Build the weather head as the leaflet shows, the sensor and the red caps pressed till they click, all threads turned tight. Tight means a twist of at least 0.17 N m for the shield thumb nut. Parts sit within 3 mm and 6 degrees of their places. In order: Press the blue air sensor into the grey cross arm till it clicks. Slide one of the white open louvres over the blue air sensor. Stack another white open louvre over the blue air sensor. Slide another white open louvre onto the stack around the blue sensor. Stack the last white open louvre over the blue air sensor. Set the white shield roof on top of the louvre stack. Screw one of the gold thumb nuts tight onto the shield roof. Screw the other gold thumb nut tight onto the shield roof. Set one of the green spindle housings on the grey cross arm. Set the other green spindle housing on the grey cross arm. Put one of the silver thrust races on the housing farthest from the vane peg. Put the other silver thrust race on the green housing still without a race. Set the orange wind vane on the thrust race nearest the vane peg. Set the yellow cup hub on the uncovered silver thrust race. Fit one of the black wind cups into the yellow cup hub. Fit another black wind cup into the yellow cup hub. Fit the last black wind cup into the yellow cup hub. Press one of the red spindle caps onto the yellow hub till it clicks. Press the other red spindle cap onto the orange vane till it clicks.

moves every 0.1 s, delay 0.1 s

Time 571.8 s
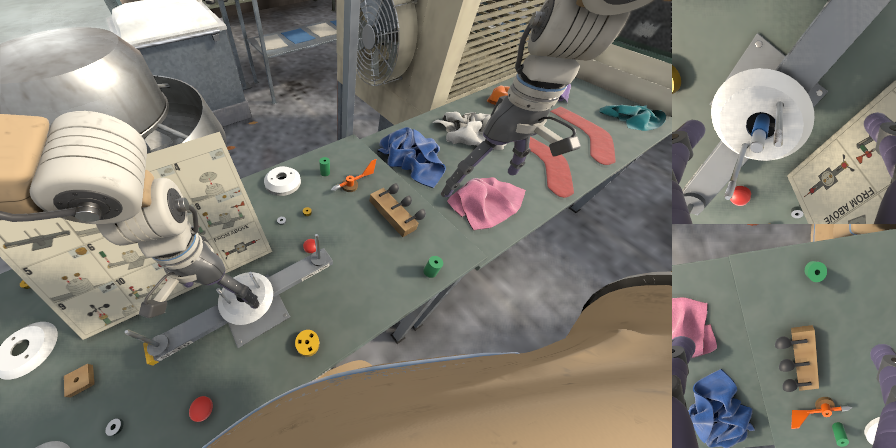C554 R566585339500600500408500461126t500426646i500574647e608503310 L445614294500600501404500527119t500568646i500432647e407520270

L446475474
L445474473e458481459
L447476474e464483457
L447477474
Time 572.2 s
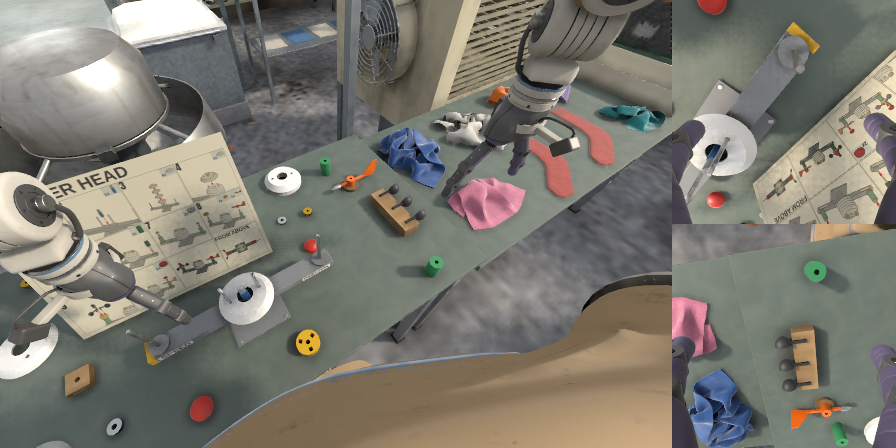C554 R566585340500600500408500460126t500426646i500574647e609504310 L423603283500600501404500527119t500568646i500432647e388512253

L445477473e472486450
L445478473e478487450
L444478473e481494450
L446480474e485500455
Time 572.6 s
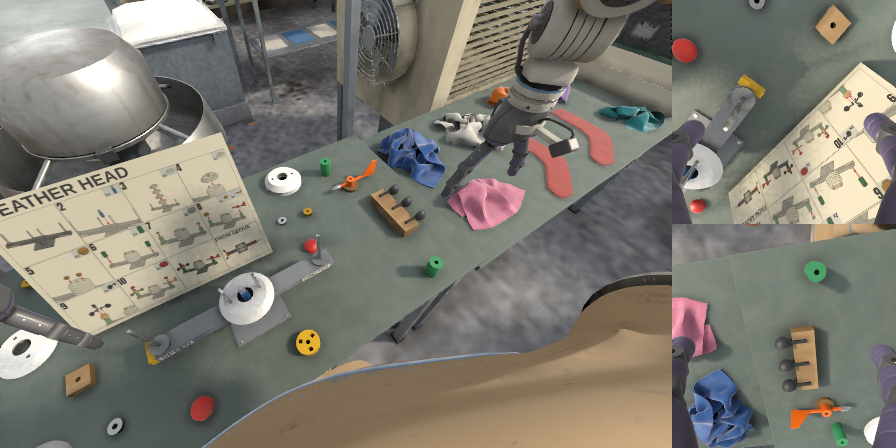C554 R566585340500600500408500460126t500426646i500574647e609504310 L400594272501600501404500527119t500568646i500432647e375506231

L453483477e492497464
L461485481e497496474
L472488487
L481491490
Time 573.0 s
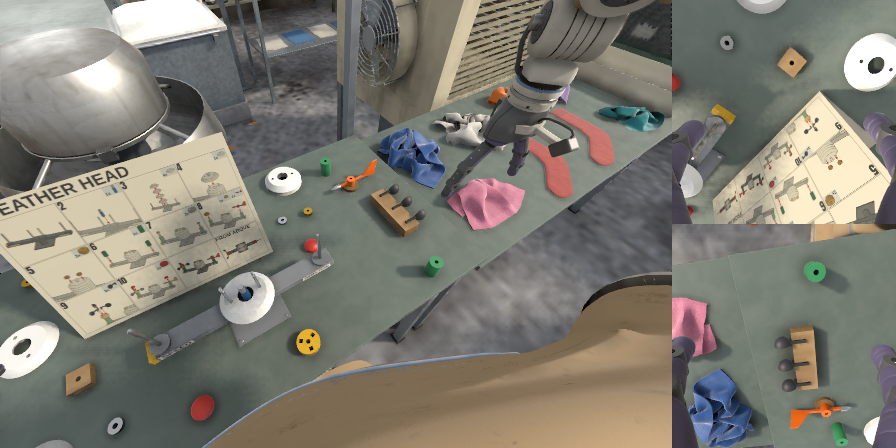C554 R566585340500600500408500461126t500426646i500574647e609504310 L382587263501600501404501527119t500568646i500432647e371506213

L490495494
hold
hold
hold
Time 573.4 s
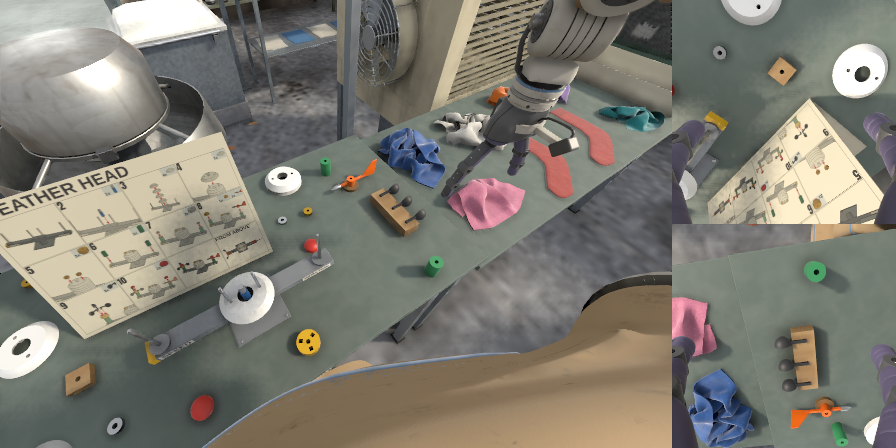C554 R566585340500600500408500461126t500426646i500574647e609504310 L378586261501600500404500527119t500568646i500432647e370506209

B500500502
B500499510
B499498520
B499497531
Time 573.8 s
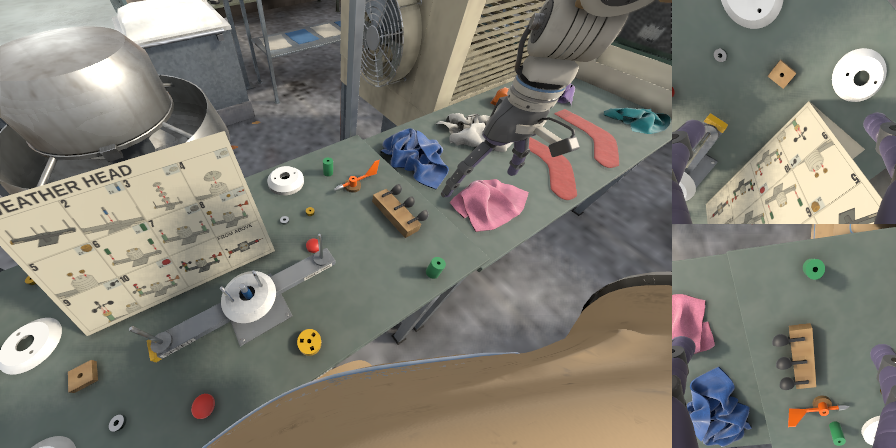C554 R566585340500600500408500461126t500426646i500574647e610504309 L378586261500600500404500527119t500568646i500432647e370506210

B499496541
B498495550
B498494559
B498494566
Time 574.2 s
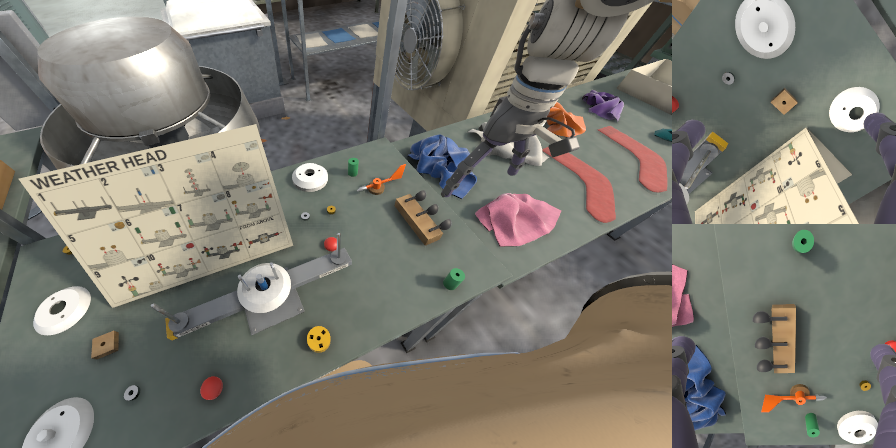C554 R566585340500600500408500461126t500426646i500574647e611504307 L378586261500600500404500527119t500568646i500432647e370506212

B498493571
B497493577
B497493579
B497492580
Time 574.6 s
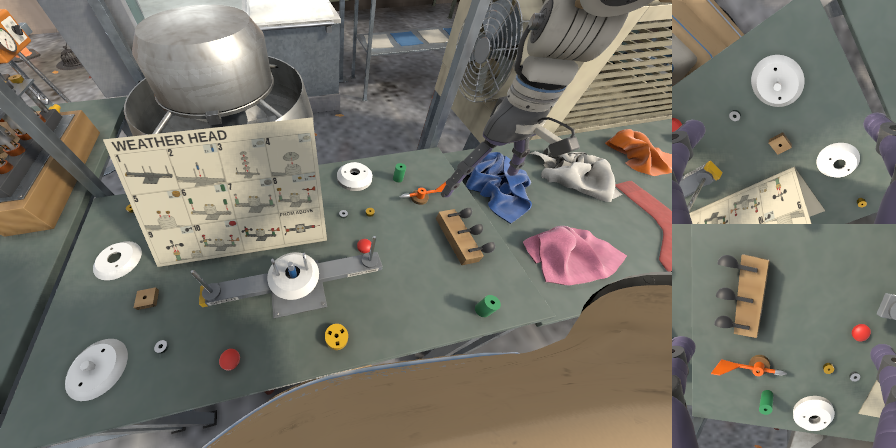C554 R566585340500600500408500461126t500426646i500574647e611504307 L378586261500600500404500527119t500568646i500432647e369506213

B498492580
B498493578
B498493574
B497493571
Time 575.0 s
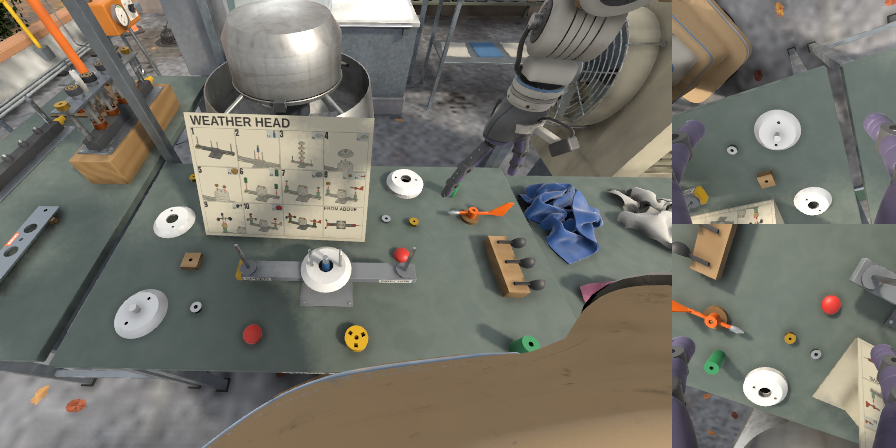C554 R566585340500600500408500460126t500426646i500574647e611504307 L378586261500600500404500527119t500568646i500432647e369506213

B498494564
B498494559
B498495550
B498496539
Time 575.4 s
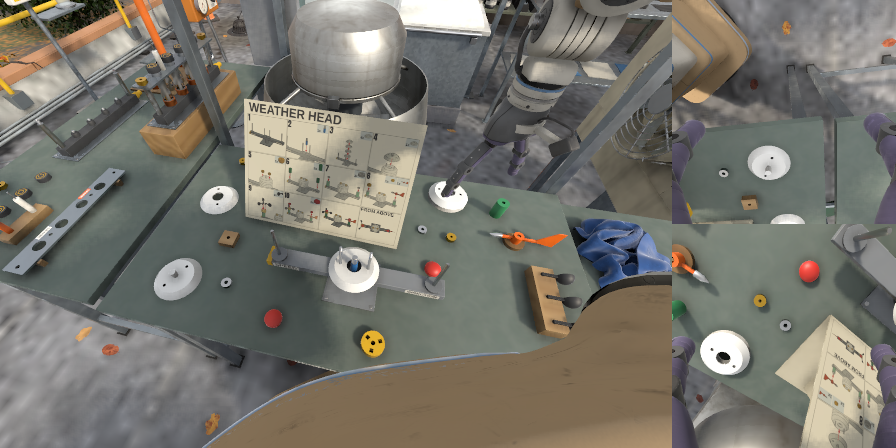C554 R566585340500600500408500461126t500426646i500574647e610504308 L378586261500600500404500527119t500568646i500432647e370506212

B499497529
B500498519
hold
hold
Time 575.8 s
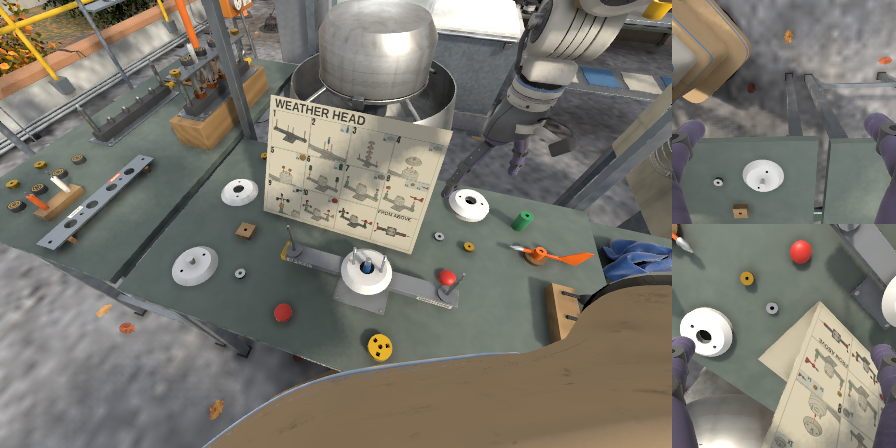C554 R566585340500600500408500460126t500426646i500574647e609504310 L378586261500600500404500527119t500568646i500432647e370506210

hold
hold
R509512509500495500500t500504500i500496500
R518527522500490500500t500506502i500492503
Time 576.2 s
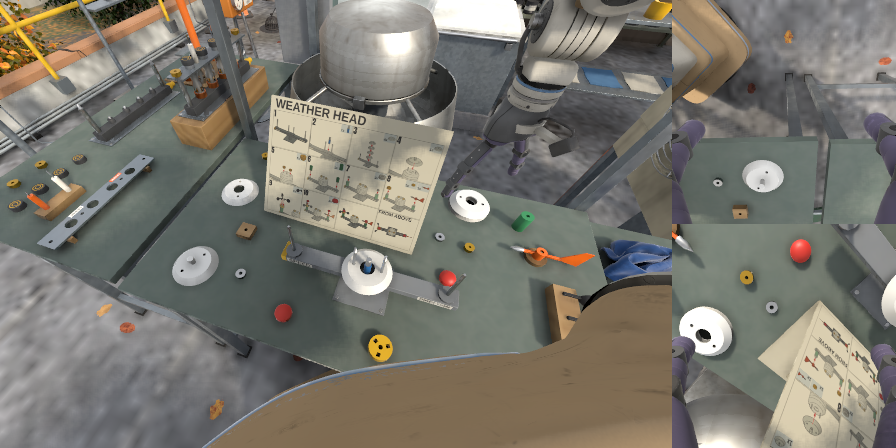C554 R566585340500600500409500459126t500426646i500574647e609504310 L378586261500600500404500527119t500568646i500432647e370506209

R525537531500488500500t500521505i500467506
R529541534501486500500t500505501i500492502e500528513
R530543535502484500500t500517503i500473503e500535514
R531544536502484500500t500496498i500506498e494534516
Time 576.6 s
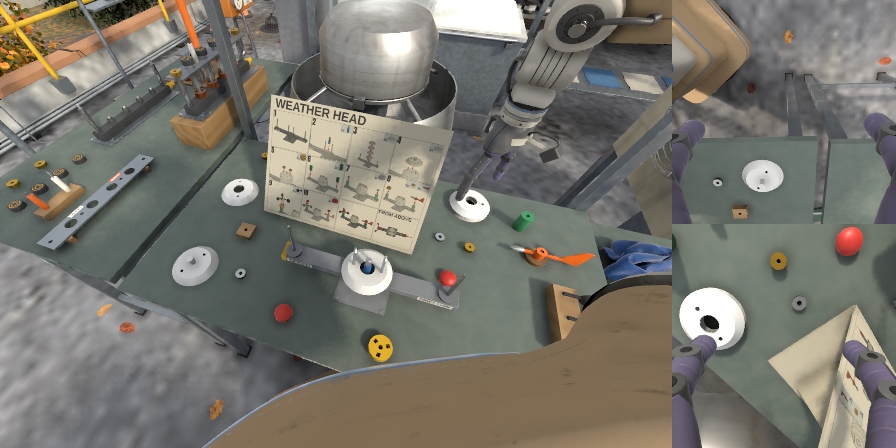C554 R576602354500600499418500443098t500439649i500554651e609512315 L378586261500600500404500527119t500568646i500432647e370506209

R530544536501485500500t500491496i500515495e489535517
R529542535502485500500t500487496e483535518
R526537530502486500500e481532516
R522531526502488500500e477528516
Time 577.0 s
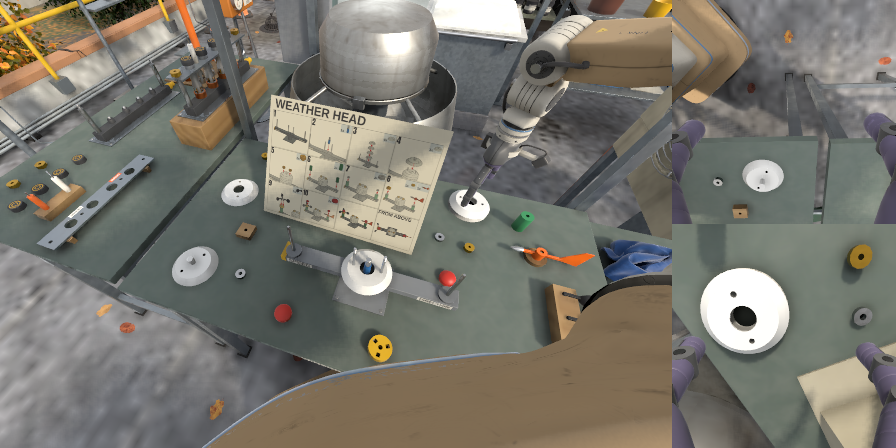C554 R588621369500600499433499426116t500432646i500565648e604527322 L378586261500600500404500527119t500568646i500432647e370506209

R516523519502492499500e478524514
R511515513502494499500e481520510
R505508506i500501500
R501502502501499500500
